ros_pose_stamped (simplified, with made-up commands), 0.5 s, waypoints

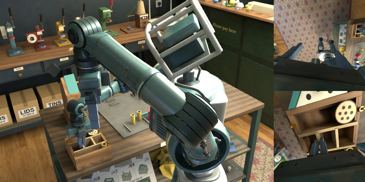R 462 -233 71, 0 0 -100, -92 -38 0, 7. L 327 228 535, 0 0 -100, 0 -100 0, 110. Base. Camera 257 877 935, -5 -88 -48, -100 9 -5
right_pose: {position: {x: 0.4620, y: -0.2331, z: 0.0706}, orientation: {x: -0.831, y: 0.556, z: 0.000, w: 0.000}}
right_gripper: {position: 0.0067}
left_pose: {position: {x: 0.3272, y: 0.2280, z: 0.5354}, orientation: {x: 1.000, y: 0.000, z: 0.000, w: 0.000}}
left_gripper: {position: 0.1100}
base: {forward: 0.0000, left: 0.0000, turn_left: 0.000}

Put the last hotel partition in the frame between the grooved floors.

right_pose: {position: {x: 0.4622, y: -0.2334, z: 0.0709}, orientation: {x: -0.831, y: 0.556, z: 0.000, w: 0.000}}
right_gripper: {position: 0.0220}
base: {forward: 0.0001, left: 0.0001, turn_left: 0.000}
